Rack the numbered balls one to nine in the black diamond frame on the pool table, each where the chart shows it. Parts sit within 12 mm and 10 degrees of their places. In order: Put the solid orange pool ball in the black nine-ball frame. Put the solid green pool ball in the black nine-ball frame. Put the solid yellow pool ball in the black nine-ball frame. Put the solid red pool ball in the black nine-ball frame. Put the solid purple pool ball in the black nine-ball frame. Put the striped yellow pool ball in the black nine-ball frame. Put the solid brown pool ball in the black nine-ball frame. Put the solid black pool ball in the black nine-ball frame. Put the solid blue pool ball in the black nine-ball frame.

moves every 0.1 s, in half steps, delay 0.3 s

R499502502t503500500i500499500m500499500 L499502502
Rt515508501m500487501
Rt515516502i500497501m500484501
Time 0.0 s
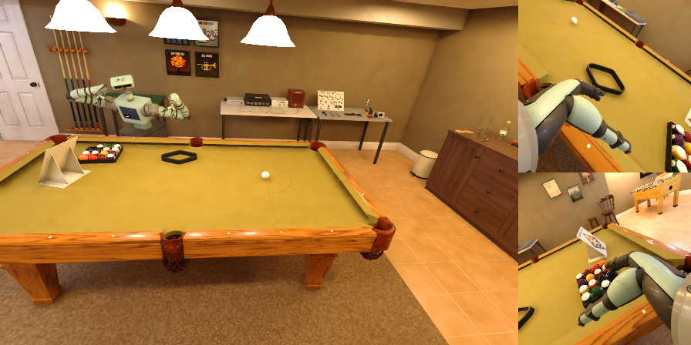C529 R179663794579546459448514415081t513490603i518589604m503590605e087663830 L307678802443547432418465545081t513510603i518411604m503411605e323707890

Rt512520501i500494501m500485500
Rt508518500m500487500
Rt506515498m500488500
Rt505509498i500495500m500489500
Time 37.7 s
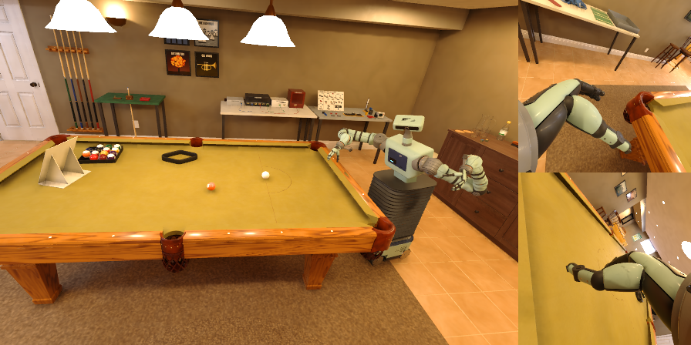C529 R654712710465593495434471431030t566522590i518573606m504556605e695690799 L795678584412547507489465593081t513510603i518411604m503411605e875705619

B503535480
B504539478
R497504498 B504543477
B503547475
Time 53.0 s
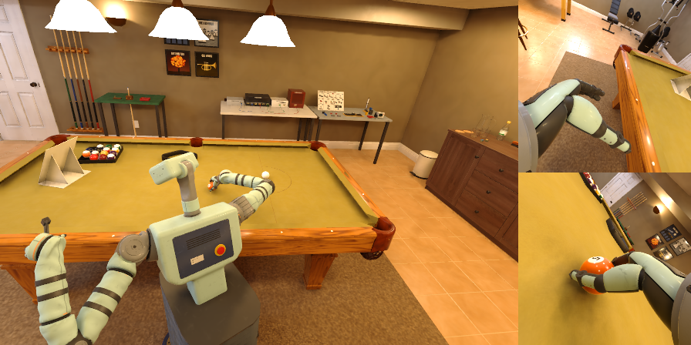C529 R442740623490596527433474569026t557522597i518570605m503552605e528697561 L335678413483547587586465536081t513510603i518411604m503411605e393707345

R488426478501494498500e501458503
R475428459504488498500e495460504
R462444438506484499500
R452460424506484499500
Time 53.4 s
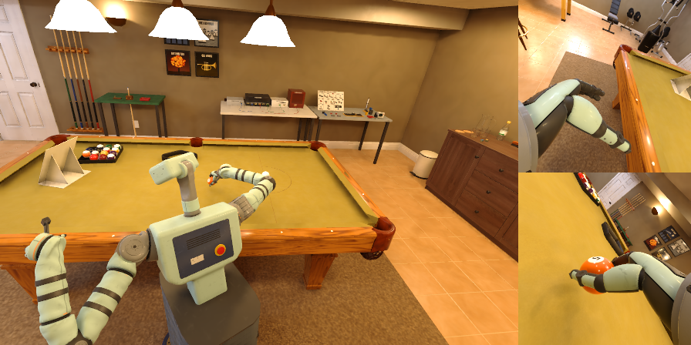C529 R442728622490596527432473568026t557522597i518570605m503552605e529692561 L335678413483547587586465536081t513510603i518411604m503411605e393707345

R448476419504484498500
R448482417504484498500
R446484415504484498500
R448486417504484498500
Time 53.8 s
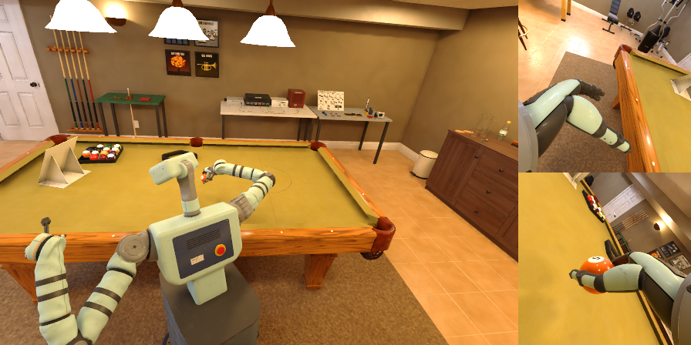C529 R432717608488595530424472559026t557522597i518570605m503552605e528687562 L335678413483547587586465536081t513510603i518411604m503411605e393707345

R454486425503486499500
R463488441503488499500
R480494465
hold
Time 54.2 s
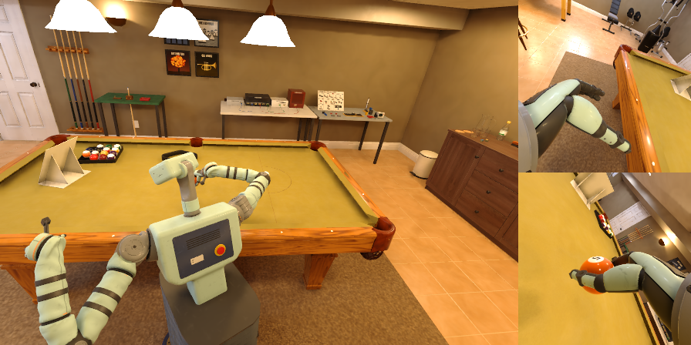C529 R422714592487594532418472550026t557522597i518570605m503552605e521688565 L335678413483547587586465536081t513510603i518411604m503411605e393707345

R501500498
hold
hold
hold
hold
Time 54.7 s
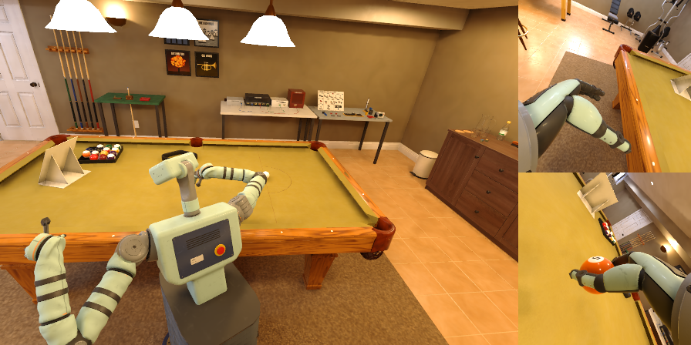C529 R416712584486594532415471545026t557522597i518570605m503552605e516689566 L335678413483547587586465536081t513510603i518411604m503411605e393707345

B498497501
B494494501
B491491502
B489488503
B487485503
B483482503
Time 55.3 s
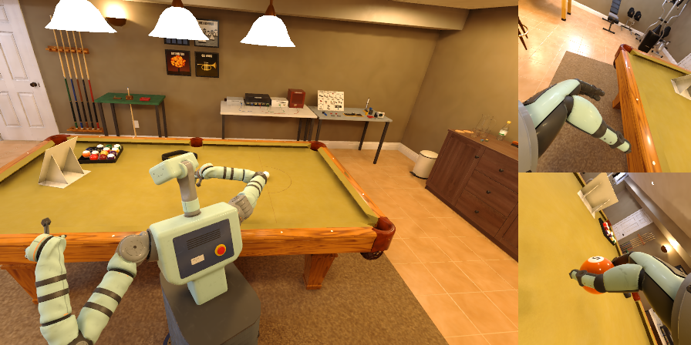C529 R417712584486594532415472545026t557522597i518570605m503552605e518689566 L335678413483547587586464536081t513510603i518411604m503411605e395707344

B480479504
B479476505
B477474506
B474471506
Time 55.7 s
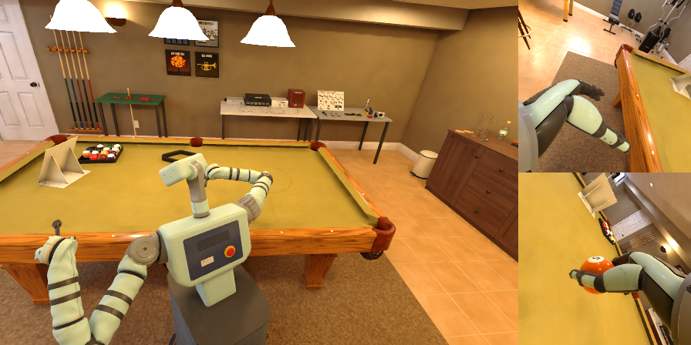C529 R426712582485594532415471544026t557522597i518570605m503552605e525689566 L346678411482547586586465537081t513510603i518411604m503411605e404707343

B471468507
B469466508
B467464508
B465461508
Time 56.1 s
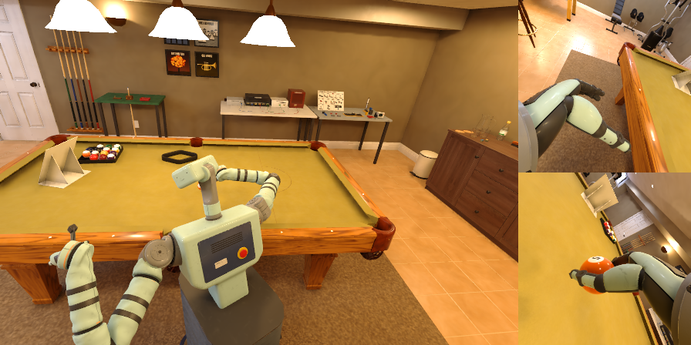C529 R437713580485594532414472543026t557522597i518570605m503552605e538689565 L361679407481547586585464538081t513510603i518411604m503411605e422707340

B463459508
B461457509
B459455510
B458453510
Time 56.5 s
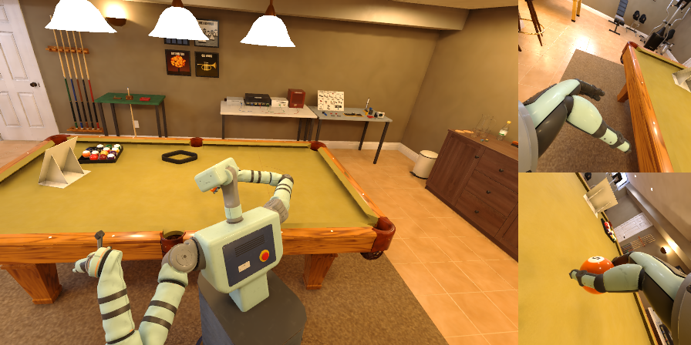C529 R456712577484594532413472540026t557522597i518570605m503552605e557689565 L384678402479547586584464540081t513510603i518411604m503411605e446707337

B457452510
B455450510
B454449511
B453448511
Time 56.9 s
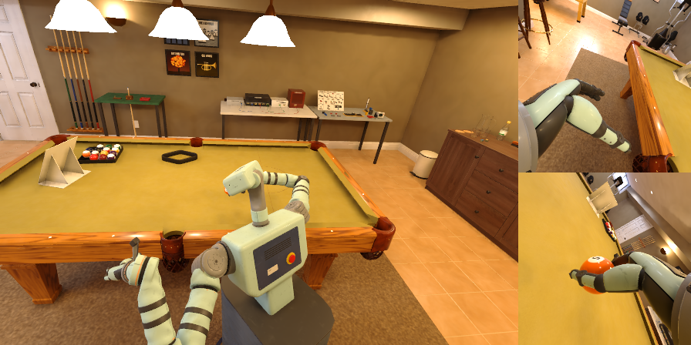C529 R476712574483594531412471538026t557522597i518570605m503552605e580689565 L408678397476547585583465543081t513510603i518411604m503411605e475707334

B452447511
B451446511
B452446512
B451446512
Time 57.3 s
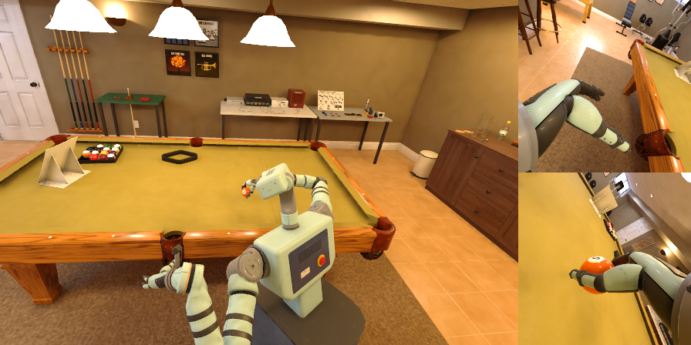C529 R501712572482594531411471535026t557522597i518570605m503552605e605689566 L439678393474547584582465545081t513510603i518411604m503411605e509707331

B450445511
B450444511
B451445512
B451446512
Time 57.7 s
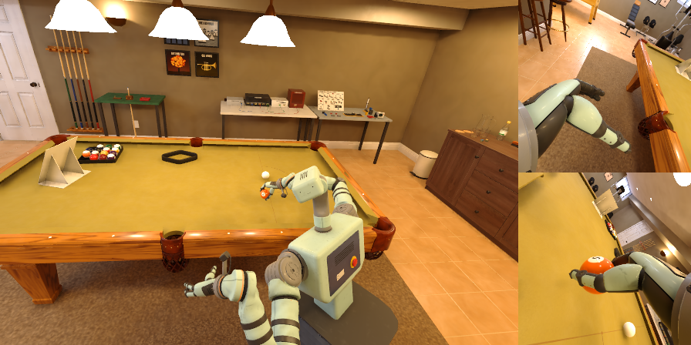C529 R532712570481594530410471532026t557522597i518570605m503552605e633689567 L477678388470547583580465549081t513510603i518411604m503411605e545707330

B451446512
B452446511
B452447511
B453448511
